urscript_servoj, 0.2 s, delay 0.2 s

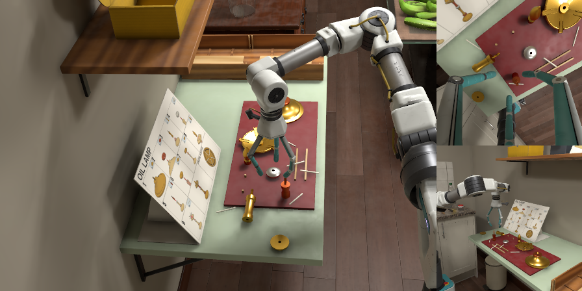R joints -13 113 19 112 -71 80 5, 430 -361 952, 0 0 -100, -92 -38 0, 69, tips 0 -42 200, 36 20 200, -35 20 199. Torso joints 268. Base. Camera 384 891 2134, 12 -75 -65, -99 -8 -10
servoj([-0.2269, 1.9727, 0.3277, 1.9567, -1.2332, 1.4036, 0.0952])
rq_move(154)
set_thumb([0.000, -0.042, 0.200])
set_index([0.036, 0.020, 0.200])
set_middle([-0.035, 0.020, 0.199])
set_torso([0.268])
set_base([0.000, 0.000, 0.0000])

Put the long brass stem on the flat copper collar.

servoj([-0.3264, 2.1275, 0.2836, 1.8771, -1.1454, 1.2398, 1.0227])
rq_move(153)
set_index([0.035, 0.020, 0.200])
set_middle([-0.036, 0.020, 0.199])
set_base([0.000, 0.000, 0.0003])
